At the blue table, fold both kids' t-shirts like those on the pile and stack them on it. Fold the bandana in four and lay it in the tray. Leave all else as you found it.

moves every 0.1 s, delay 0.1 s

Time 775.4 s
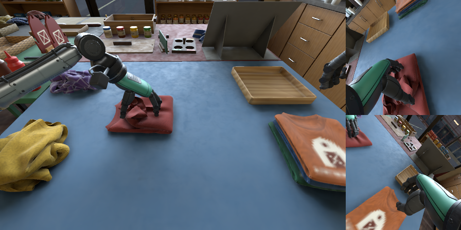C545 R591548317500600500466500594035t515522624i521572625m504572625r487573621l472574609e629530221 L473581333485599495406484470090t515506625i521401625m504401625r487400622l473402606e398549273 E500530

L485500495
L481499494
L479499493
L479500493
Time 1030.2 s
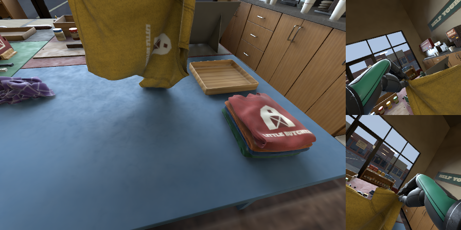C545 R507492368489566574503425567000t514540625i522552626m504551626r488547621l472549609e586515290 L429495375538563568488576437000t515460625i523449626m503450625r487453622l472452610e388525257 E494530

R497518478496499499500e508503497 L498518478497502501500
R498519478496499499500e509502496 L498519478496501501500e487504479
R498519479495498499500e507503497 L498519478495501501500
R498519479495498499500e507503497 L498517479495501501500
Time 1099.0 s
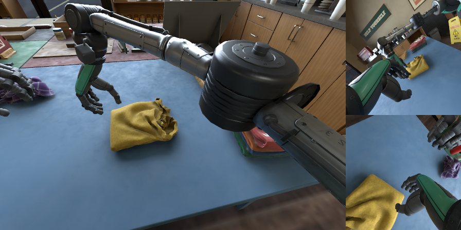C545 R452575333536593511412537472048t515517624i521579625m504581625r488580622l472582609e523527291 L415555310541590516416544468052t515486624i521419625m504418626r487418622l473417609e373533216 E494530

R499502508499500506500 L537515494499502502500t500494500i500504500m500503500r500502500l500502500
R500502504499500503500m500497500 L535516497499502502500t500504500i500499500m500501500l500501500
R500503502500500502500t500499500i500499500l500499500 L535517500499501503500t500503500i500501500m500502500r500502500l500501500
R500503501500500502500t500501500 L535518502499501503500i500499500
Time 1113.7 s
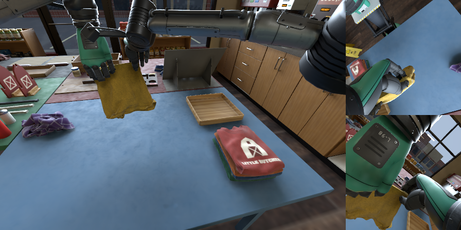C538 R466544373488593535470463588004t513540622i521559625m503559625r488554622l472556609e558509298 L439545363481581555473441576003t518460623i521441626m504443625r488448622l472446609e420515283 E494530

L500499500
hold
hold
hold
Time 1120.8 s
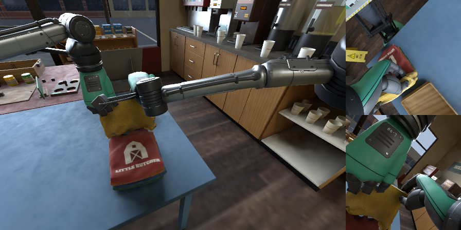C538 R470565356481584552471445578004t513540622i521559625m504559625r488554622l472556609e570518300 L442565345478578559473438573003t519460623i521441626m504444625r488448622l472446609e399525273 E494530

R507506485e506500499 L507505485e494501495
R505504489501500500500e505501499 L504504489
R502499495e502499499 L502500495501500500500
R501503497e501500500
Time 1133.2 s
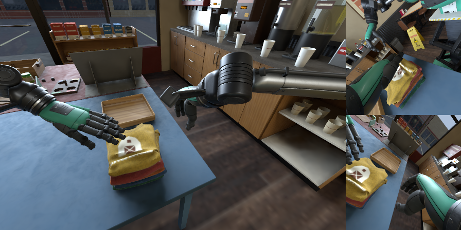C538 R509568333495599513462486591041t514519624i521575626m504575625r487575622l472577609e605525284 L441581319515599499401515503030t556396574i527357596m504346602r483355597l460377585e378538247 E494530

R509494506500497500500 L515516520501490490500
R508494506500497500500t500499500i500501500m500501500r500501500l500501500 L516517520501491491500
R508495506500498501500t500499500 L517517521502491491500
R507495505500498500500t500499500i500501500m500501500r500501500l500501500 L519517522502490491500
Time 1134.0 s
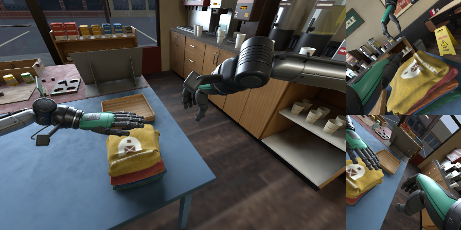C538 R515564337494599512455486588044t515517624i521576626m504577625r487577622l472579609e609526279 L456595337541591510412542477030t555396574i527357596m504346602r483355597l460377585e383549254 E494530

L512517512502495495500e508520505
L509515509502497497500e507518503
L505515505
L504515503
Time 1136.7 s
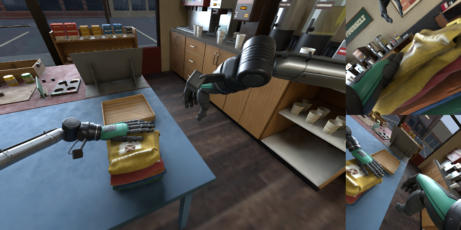C538 R515564338494599512455486588044t515517624i521576626m504577625r487577622l472579609e610526279 L461613348544588516417547470030t556396574i527357596m504346602r483355597l460377585e392563260 E494530

L499500504t498499500
Lt497499501
L499500501t497499501
Lt497500501
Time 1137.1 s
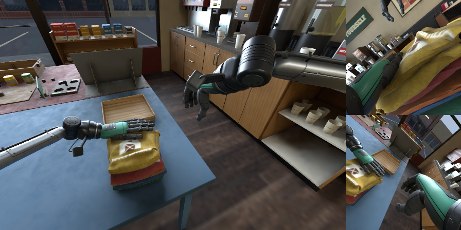C538 R515564338494599512455486588044t515517624i521576626m504577625r487577622l472579609e610526279 L461613350545588516417547470029t554395574i527357596m504346602r483355597l460377585e393563261 E494530

L500500500
hold
Lt501501500
Lt501500500
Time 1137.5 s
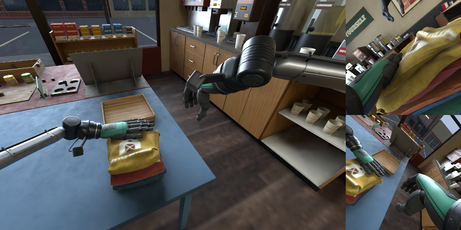C538 R515564338494599512455486588044t515517624i521576626m504577625r487577622l472579609e610526279 L461613350544588516417547470029t551395574i527357596m504346602r483355597l460377585e393563261 E494530

L500499500t499500500
L500494499t498499500
L501487498t499500500
L501482497
L502480495t504501500
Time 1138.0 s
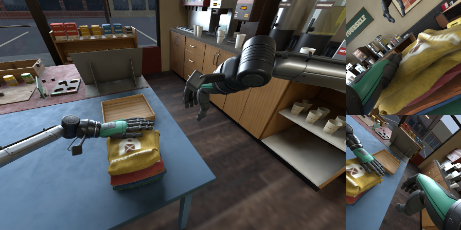C538 R515564338494599512455486588044t515517624i521576626m504577625r487577622l472579609e610526279 L461611350544588516417547470028t550395574i527357596m504346602r483355597l460377585e392562261 E494530

L502482494
L503485492
L505490488t502500500e492491494
L507495483
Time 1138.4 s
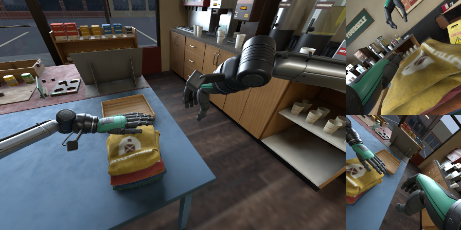C538 R515564338494599512455486588044t515517624i521576626m504577625r487577622l472579609e610526279 L462603347544588516417547470029t554396574i527357596m504346602r483355597l460377585e389559259 E494530

L509496477
L511497472
L512497470
L513497471
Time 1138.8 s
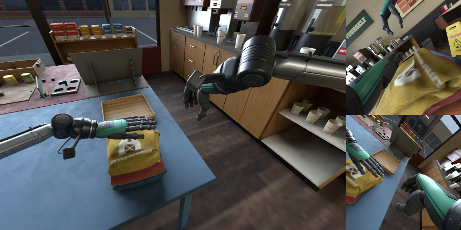C538 R515564338494599512455486588044t515517624i521576626m504577625r487577622l472579609e610526279 L466602338544588516417547470030t556396574i527357596m504346602r483355597l460377585e385556254 E494530

L511498475
L509500481499501500500
L506504487
L504508492
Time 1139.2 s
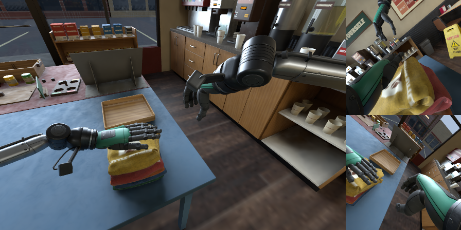C538 R515564338494599512455486588044t515517624i521576626m504577625r487577622l472579609e610526279 L470601328544588516417547470029t556396574i527357596m504346602r483355597l460377585e381555248 E494530

L503514494500500500500e500502499
L502518495e501504500
L502520497e502507500
L502521497
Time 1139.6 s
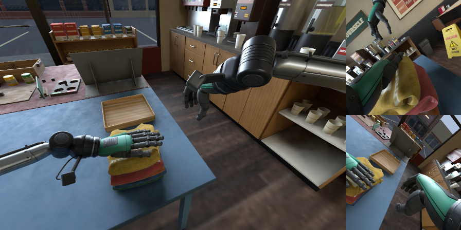C538 R515564338494599512455486588044t515517624i521576626m504577625r487577622l472579609e610526279 L472606325544588515417547470029t556396574i527357596m504346602r483355597l460377585e381556248 E494530

L502516497
L501512496
L501507496
L502503496
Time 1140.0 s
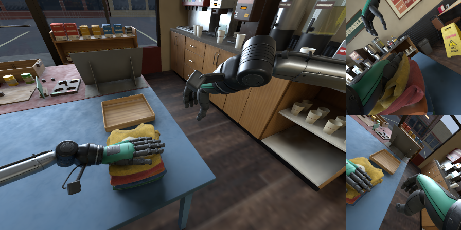C538 R515564338494599512455486588044t515517624i521576626m504577625r487577622l472579609e610526279 L473614324544588515417547470029t556396574i527357596m504346602r483355597l460377585e382559247 E494530

L502501496
L501501497
L500501498
hold
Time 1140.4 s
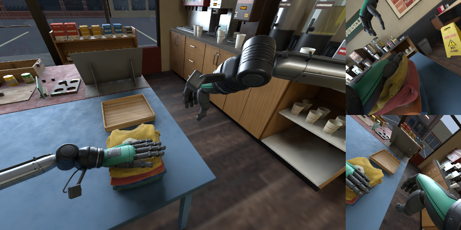C538 R515564338494599512455486588044t515517624i521576626m504577625r487577622l472579609e610526279 L473615322544588515417547470029t556396574i527357596m504346602r483355597l460377585e382559247 E494530

hold
L500494500
L500488500
L499482500
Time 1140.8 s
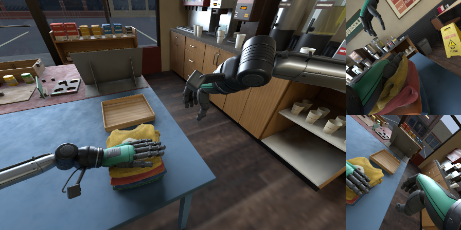C538 R515564338494599512455486588044t515517624i521576626m504577625r487577622l472579609e610526279 L473613322544588515417547470029t556396574i527357596m504346602r483355597l460377585e382559247 E494530

L498479500
L497478500
L496479500
L494480500500499500500
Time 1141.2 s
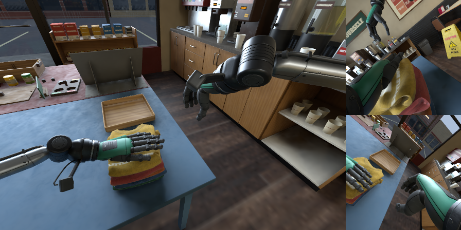C538 R515564338494599512455486588044t515517624i521576626m504577625r487577622l472579609e610526279 L472605322544588516417547470029t556396574i527357596m504346602r483355597l460377585e380556246 E494530

L491481500500497501500e494485494
L486481500499494502500
L481481501498491503500
L476482501498489504500
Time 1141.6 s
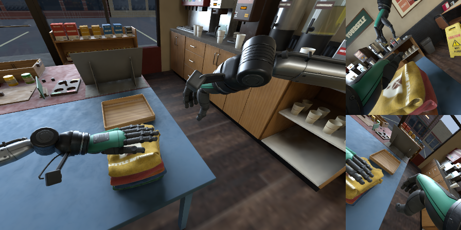C538 R515564338494599512455486588044t515517624i521576626m504577625r487577622l472579609e610526279 L467597322541589518418545465029t556396574i527357596m504346602r483355597l460377585e378550242 E494530

L473482501498487504500
L471482502497485504500
L470483503497484505500
L470485503497484505500
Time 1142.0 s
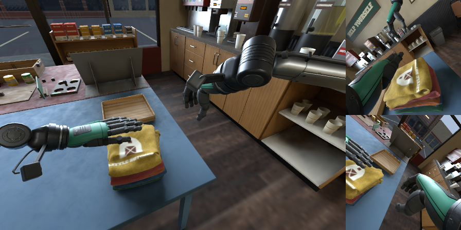C538 R515564338494599512455486588044t515517624i521576626m504577625r487577622l472579609e610526279 L453588323531593522426538444029t556396574i527357596m504346602r483355597l460377585e374542231 E494530

L470486503496484505500
L471488504496484504500
L474489505496484504500
L475491505496485504500
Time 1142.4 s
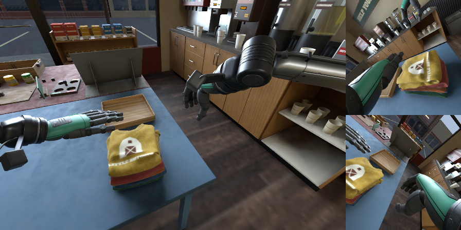C538 R515564338494599512455486588044t515517624i521576626m504577625r487577622l472579609e610526279 L442584324521595523438531428029t556396574i527357596m504346602r483355597l460377585e373539226 E494530

L476491506496485504500
L476492507495484504500
L475493508494482503500
L474493508494481503500
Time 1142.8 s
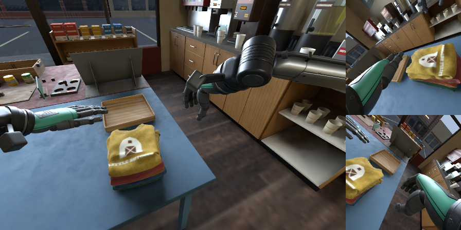C538 R515564338494599512455486588044t515517624i521576626m504577625r487577622l472579609e610526279 L431580327511597520455523414029t556396574i527357596m504346602r483355597l460377585e373538223 E494530

L475494509494482503500
L476494509495482503500
L478494509495483502500
L480495508495485502500
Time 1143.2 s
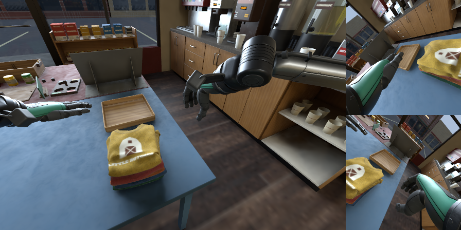C538 R515564338494599512455486588044t515517624i521576626m504577625r487577622l472579609e610526279 L419577331503599513482513402029t556396574i527357596m504346602r483355597l460377585e373537226 E494530

L483497507495487501500
L487498505496490501500
L490498504498492501500
hold
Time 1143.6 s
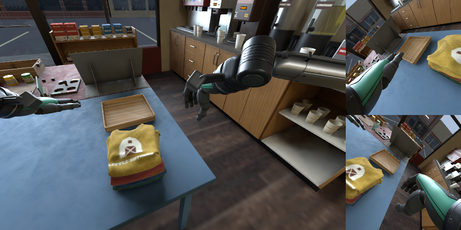C538 R515564338494599512455486588044t515517624i521576626m504577625r487577622l472579609e610526279 L413577333501600507497507400029t556396574i527357596m504346602r483355597l460377585e373537228 E494530

L498499500500499500500
hold
hold
L501500500
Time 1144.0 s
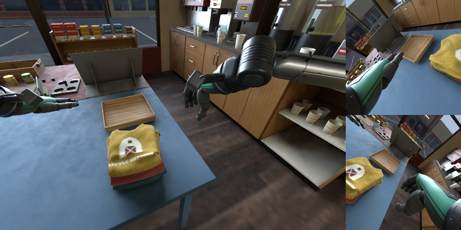C538 R515564338494599512455486588044t515517624i521576626m504577625r487577622l472579609e610526279 L412576333500600507499507400029t556396574i527357596m504346602r483355597l460377585e373537229 E494530

B500504502
B500511504
B500518507
B501526511
B501533514
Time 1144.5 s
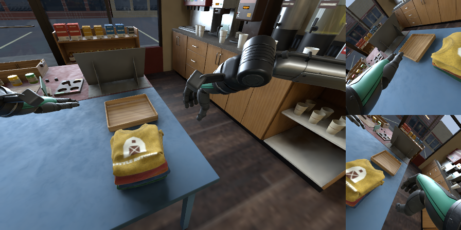C538 R515564338493599512455486588044t515517624i521576626m504577625r487577622l472579609e609526279 L412576333500600507499507400029t556396574i527357596m504346602r483355597l460377585e372537229 E494530

B501540517
B500545519
B500551521
B500555523
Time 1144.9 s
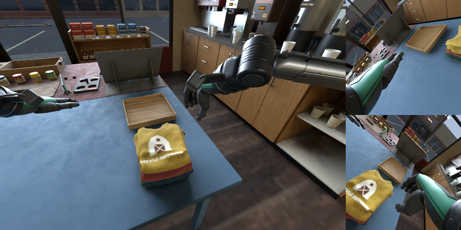C538 R515564338493599512455486588044t515517624i521576626m504577625r487577622l472579609e606526279 L412576333500600507499507400029t556396574i527357596m504346602r483355597l460377585e370537227 E494530

B501558525
B500561526
B500563526
B500563526
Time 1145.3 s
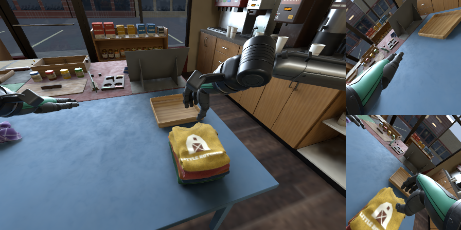C538 R515564338494599512455486588044t515517624i521576626m504577625r487577622l472579609e610526279 L412577333500600507499507400029t556396574i527357596m504346602r483355597l460377585e373537229 E494530

B501562526
B500561525
B500558524
B500555523
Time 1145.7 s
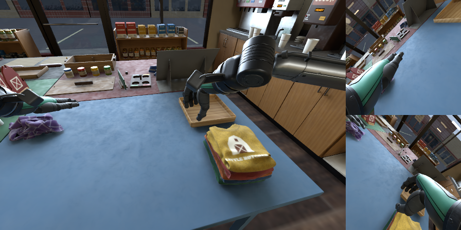C538 R515564338494599512455486588044t515517624i521576626m504577625r487577622l472579609e610526279 L412577333501600507499507400029t556396574i527357596m504346602r483355597l460377585e373537229 E494530

B501550521
L501499500 B501545519
B501539517
B500533514
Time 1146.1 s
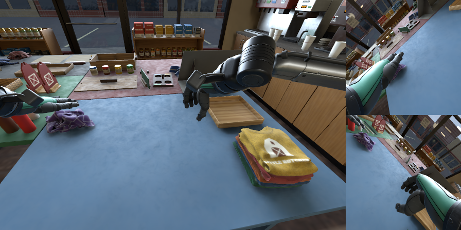C538 R515564338494599512455486588044t515517624i521576626m504577625r487577622l472579609e610526279 L412577333501600507499507400029t556396574i527357596m504346602r483355597l460377585e374537229 E494530

B500525510
B500518507
B500510504
hold
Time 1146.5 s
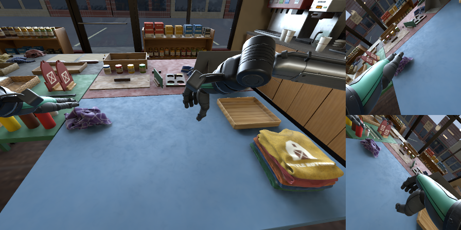C538 R515564338494599512455486588044t515517624i521576626m504577625r487577622l472579609e610526279 L412577333501600507499507400029t556396574i527357596m504346602r483355597l460377585e374537229 E494530

hold
hold
hold
hold
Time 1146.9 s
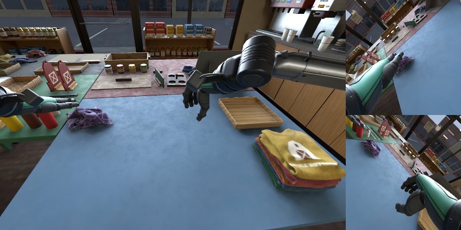C538 R515564338494599512455486588044t515517624i521576626m504577625r487577622l472579609e609526279 L412576333500600507499507400029t556396574i527357596m504346602r483355597l460377585e373537229 E494530

hold
R500500500
hold
hold
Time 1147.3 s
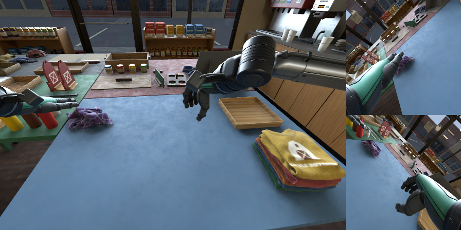C538 R515564338494599512455486588044t515517624i521576626m504577625r487577622l472579609e610526279 L412577333500600507499507400029t556396574i527357596m504346602r483355597l460377585e373537229 E494530

hold
hold
R500505500e500514503 L500505500e500507501
R500513501e500533507 L500513500e500518502
R501523501499500500500e499547510 L500523501499500500500e499529503
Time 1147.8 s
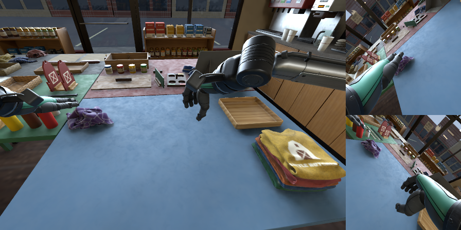C538 R515564338494599513455486588044t515517624i521577626m504577625r487577622l472579609e610527279 L412576333500600507499507400029t556396574i527357596m504346602r483355597l460377585e373537229 E494530

R500527502e498551510 L500527502e499533503
R500529501e498550509 L500529501499500500500e499531502
R500523500e498542508 L500523500e499525501
R500520499e498537508 L500519499e498523501
